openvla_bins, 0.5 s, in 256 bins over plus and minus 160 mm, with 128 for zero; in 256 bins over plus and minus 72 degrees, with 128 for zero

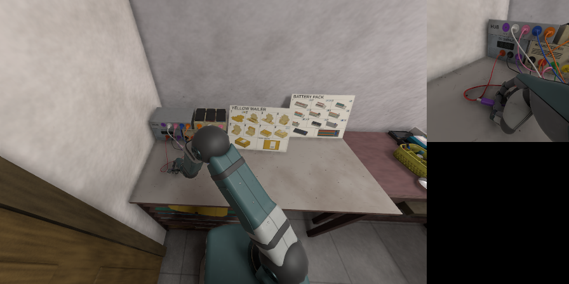R -245 172 875, -56 59 58, -7 -73 68, 0, tips 18 40 105, 21 50 106, 7 44 63. Base. Camera 757, 0 -68 -74

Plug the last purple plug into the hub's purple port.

138 132 123 136 129 97 1 128 131 127 129 126 126 128 129 127 128 128 128
